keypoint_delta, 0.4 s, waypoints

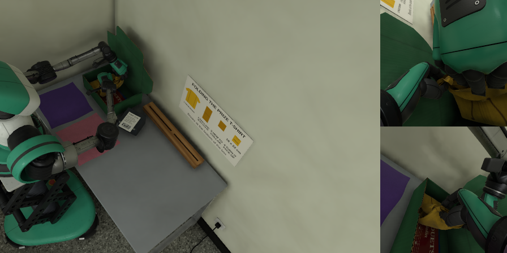R -227 1406 1154, 3 95 33, -43 -28 86, 1, tips 15 44 122, 21 61 126, 5 59 127, -13 51 121, -28 53 109. L -148 1407 1231, 0 96 28, -86 -15 49, 1, tips 17 -46 121, 20 -62 126, 3 -61 126, -13 -53 122, -27 -56 109. Base. Camera 1534, 16 82 54, 98 -19 0

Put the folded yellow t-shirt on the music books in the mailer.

R516528486507501486511507480t504524488i499479491m500488494r500500500 L518528480505502496505500496t503478489i499521492m501511495r500500500l500500500
